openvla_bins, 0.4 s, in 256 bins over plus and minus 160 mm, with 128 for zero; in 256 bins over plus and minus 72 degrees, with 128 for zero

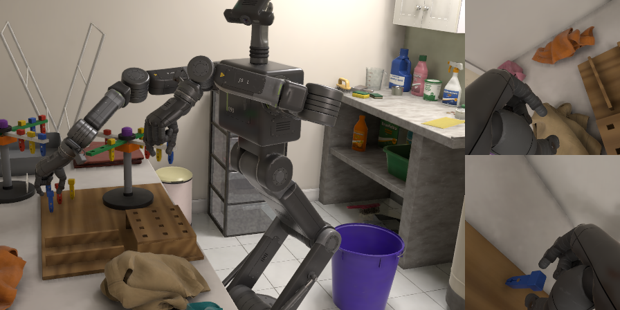R -575 115 1726, -13 84 52, -93 8 -36, 21, tips 15 22 124, 15 72 125, 6 44 74, -10 40 66, -21 39 59. L -181 -12 1380, -4 95 31, 86 -12 50, 15, tips 15 -26 124, 15 -68 125, 6 -43 74, -10 -40 66, -22 -39 59. Base. Camera 1542, 4 -95 -30

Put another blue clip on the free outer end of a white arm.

128 129 128 128 128 128 41 128 131 128 128 125 128 128 128 128 128 128 128 128 128 128 128 128 128 128 128 128 39 128 128 128 128 128 128 128 128 128 128 128 128 128 128 128 128 128 128
